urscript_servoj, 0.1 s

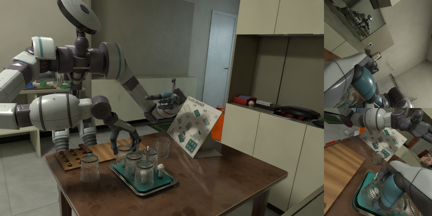R joints 91 35 -78 116 77 -58 -16, 553 87 104, 2 3 -100, -1 100 3, 64, tips 21 16 153, 34 99 155, 9 100 155. L joints 22 40 14 127 103 -46 45, 576 224 335, 1 -100 0, -100 -1 1, 102, tips 21 3 153, 34 -119 155, 9 -119 155. Torso joints 426. Base. Camera 1494 -330 572, -81 53 -24, 53 85 7
servoj([1.5822, 0.6098, -1.3603, 2.0226, 1.3414, -1.0153, -0.2749]) # right
rq_move(118) # right
set_thumb([0.021, 0.016, 0.153]) # right
set_index([0.034, 0.099, 0.155]) # right
set_middle([0.009, 0.100, 0.155]) # right
servoj([0.3873, 0.6974, 0.2478, 2.2174, 1.8050, -0.8097, 0.7936]) # left
rq_move(37) # left
set_thumb([0.021, 0.003, 0.153]) # left
set_index([0.034, -0.119, 0.155]) # left
set_middle([0.009, -0.119, 0.155]) # left
set_torso([0.426])
set_base([0.000, 0.000, 0.0000])

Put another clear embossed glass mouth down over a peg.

servoj([1.5804, 0.6120, -1.3606, 2.0252, 1.3396, -1.0145, -0.2743]) # right
rq_move(150) # right
set_thumb([0.022, 0.041, 0.149]) # right
set_index([0.033, 0.088, 0.153]) # right
set_middle([0.009, 0.087, 0.152]) # right
set_thumb([0.021, 0.002, 0.153]) # left
set_base([0.000, 0.000, 0.0001])
